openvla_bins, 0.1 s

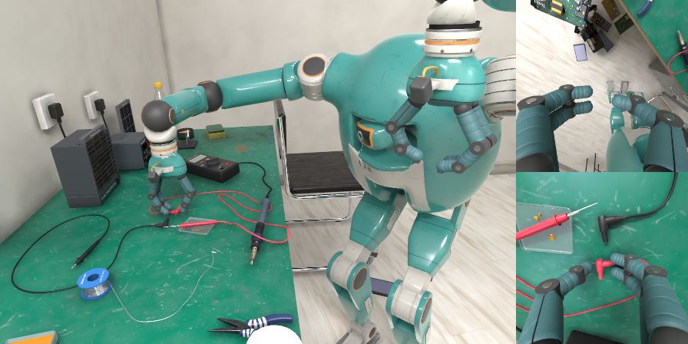R -208 90 888, 6 91 40, -99 0 16, 25, tips 0 -22 146, 12 20 147, -12 20 147. L 237 -8 487, 5 91 41, -67 -27 69, 24, tips 0 22 130, 12 -20 131, -12 -19 130. Camera 451, -6 -91 -41

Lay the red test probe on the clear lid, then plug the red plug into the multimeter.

128 128 128 128 128 128 47 128 130 128 128 126 128 128 125 128 128 128 128 128 128 128 49 128 128 128 128 128 128 128 128 128
